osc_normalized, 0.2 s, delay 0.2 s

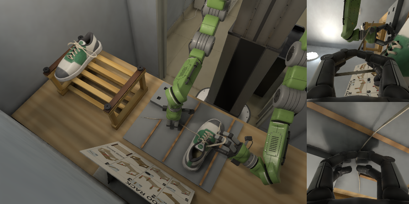R 464 -157 18, -1 -3 -100, 91 41 -2, 0, tips 19 -7 131, 18 6 131, -18 3 130, -18 -22 127. L 499 54 168, -2 -98 20, 0 -20 -98, 0, tips 17 3 130, 18 -7 132, -18 -40 147, -18 32 146. Base. Camera 880 50 1024, -39 -30 -87, -55 84 -4

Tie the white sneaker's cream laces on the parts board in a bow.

[0.001, -0.003, 0.050, 0.000, 0.000, 0.000, 1.00, 0.000, 0.000, 0.000, 0.000, 0.000, 0.000, 0.000, 0.000, 0.000, 0.000, 0.000, 0.000, 0.000, 0.000, 0.000, 0.000, 0.000, 0.000, 1.00, 0.000, 0.000, 0.000, 0.000, 0.000, 0.000, 0.000, 0.000, 0.000, 0.000, 0.000, 0.000, 0.000, 0.000, 0.000]
